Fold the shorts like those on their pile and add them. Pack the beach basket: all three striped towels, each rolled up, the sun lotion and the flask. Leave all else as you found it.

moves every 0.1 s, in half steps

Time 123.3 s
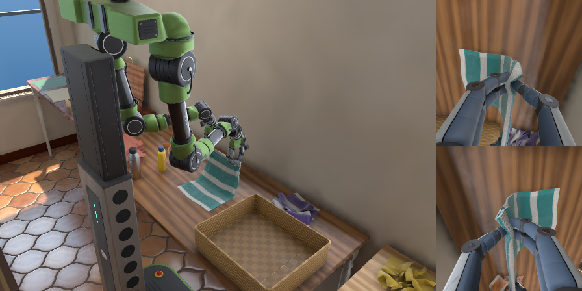C528 R525727636493600494424491436000t500492645i512509647m488509647e471671554 L494727673493600494576509564000t500510646i512495647m488495647e405672631

Re502534504 Le504534502
Re504538504 Le504538502
Re503542506 Le506542503
Re503546506 Le508546503
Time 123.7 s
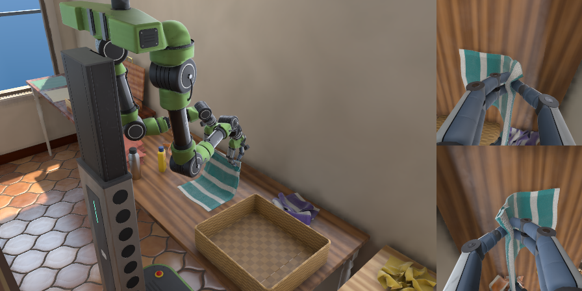C528 R525727636493600494424491436000t500492645i512509647m488509647e471677554 L494727673493600494576509564000t500510646i512495647m488495647e405678631

Re505550509 Le508550503
Re507552509 L498498500e510552505
Re507552511 Le512554505
Re507552513 Le514552505
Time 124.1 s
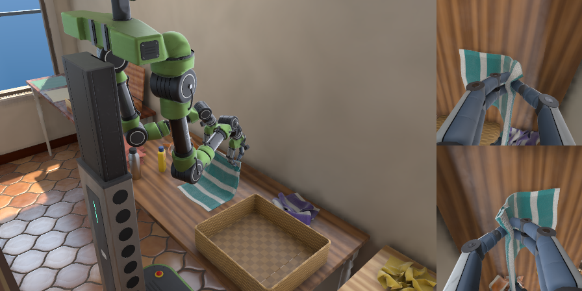C528 R525727636494600494424491436000t500492645i512509647m488509647e472686555 L494727673493600494576509564000t500510646i512495647m488495647e406686632

Re509552513 Le514552505
Re508552515 Le515552508
Re510552515 Le517552508
Re510552517 Le517552508
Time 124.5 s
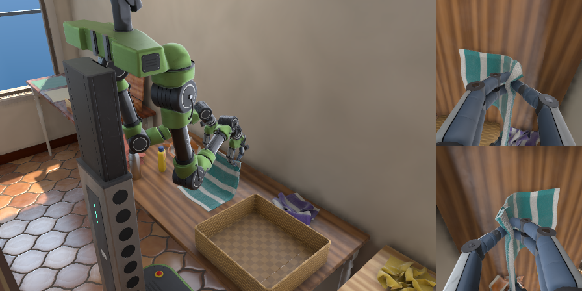C528 R525727636493600494424491436000t500492645i512509647m488509647e473694556 L494727673494600494576509564000t500510646i512495647m488495647e408694633

Re512552519 Le519552508
Re512552519 Le521552508
Re512552521 L498498502e523552510
Re514550522 Le523552510
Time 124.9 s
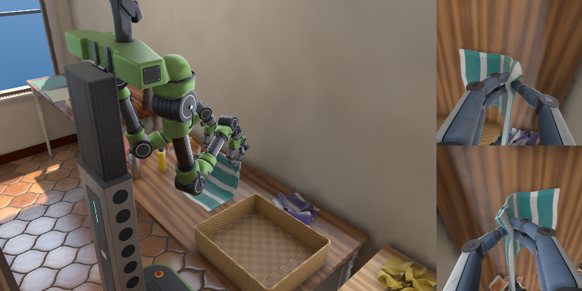C528 R525727636494600494424491436000t500492645i512509647m488509647e474703559 L494727673494600494576509564000t500510646i512495647m488495647e411703634

Re514550524 Le525550511
Re516548524 Le525550511
Re515548526 Le527548511
Re516544524 L498500500e525544511
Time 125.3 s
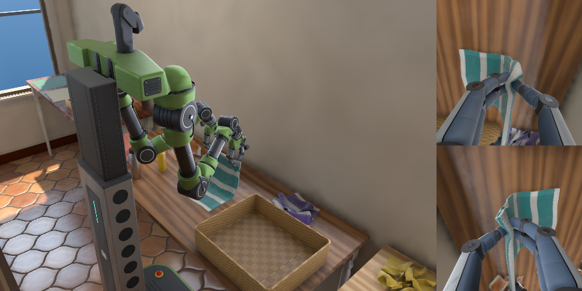C528 R525727636494600494424491436000t500492645i512509647m488509647e476711563 L494727673494600494577509564000t500510646i512495647m488495647e414711635

Re514538522 Le523538510
Re512530519 Le519530508
Re510524515 Le515524508
R500500498e509518513 Le514520505
